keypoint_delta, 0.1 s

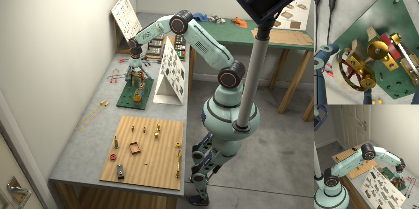R -129 918 1379, -8 100 1, 19 3 -98, 142, tips 0 -68 148, 98 56 127, -55 35 148. Base. Camera 1853, 2 65 76, 100 -3 0

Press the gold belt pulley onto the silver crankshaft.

R501494502t500500500i500500500m500499499 B500500500
